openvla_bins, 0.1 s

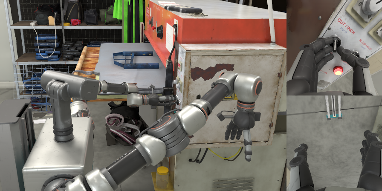R 355 184 1125, -1 94 35, -9 -35 93, 126, tips 0 -75 145, 23 74 147, 0 74 147, -23 74 147. L 174 24 1848, 100 -2 9, 9 -21 -97, 8, tips 0 15 145, 23 -11 147, 0 -11 146, -23 -7 147. Base. Camera 1620, 1 -94 -35

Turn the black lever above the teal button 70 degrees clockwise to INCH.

128 128 128 128 128 128 255 128 128 128 128 128 128 128 128 128 128 128 128 128 128 129 151 127 131 0 128 118 124 128 133 126 128 133 126 128 133 126 128 128 128
